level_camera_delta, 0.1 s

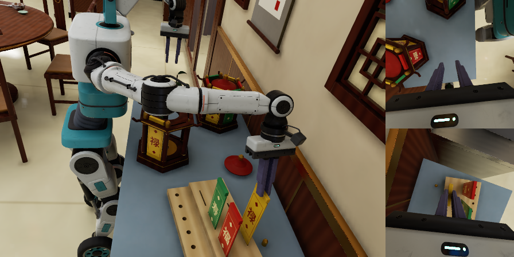R 289 564 536, 9 96 -26, -96 1 -29, 11. L -29 507 1275, 0 100 0, -100 0 -9, 35. Base. Camera 834, 8 57 82, 99 -15 0

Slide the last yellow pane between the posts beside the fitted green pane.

R498456504500500500489 L500500500 B500500500
